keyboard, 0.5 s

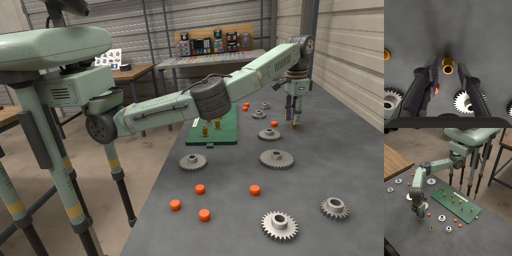R 335 345 770, 0 100 0, -3 0 -100, 34. Base. Camera 387, -5 41 91, 99 11 0

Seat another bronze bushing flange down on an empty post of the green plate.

> f4 w1 x26
